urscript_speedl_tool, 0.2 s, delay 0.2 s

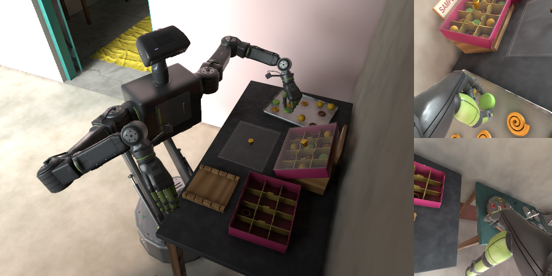R -145 815 601, 0 100 0, 61 0 -79, 96, tips 15 -12 123, 21 106 124, 4 106 125, -13 107 122, -28 104 102. L 396 1010 1268, 0 100 -1, -40 1 92, 18, tips 15 -24 124, 16 -71 125, 6 -43 69, -10 -41 61, -22 -40 55. Base. Camera 1053, -1 69 72, 100 2 0

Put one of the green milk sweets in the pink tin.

speedl(in_tool([0.000, 0.000, 0.000, 0.00, 0.00, 0.00]), a=5) # right
rq_move(0) # right
set_thumb([0.000, 0.000, 0.000]) # right
set_index([0.000, 0.000, 0.000]) # right
set_middle([0.000, 0.000, 0.000]) # right
set_ring([0.000, 0.000, 0.000]) # right
set_little([0.000, 0.000, 0.000]) # right
speedl(in_tool([0.165, -0.138, -0.078, 0.01, 0.02, 0.00]), a=5) # left
rq_move(245) # left
set_thumb([0.000, 0.000, 0.000]) # left
set_index([0.000, 0.000, 0.000]) # left
set_middle([0.000, 0.000, 0.000]) # left
set_ring([0.000, 0.000, 0.000]) # left
set_little([0.000, 0.000, 0.000]) # left
set_base([0.000, 0.000, 0.00])
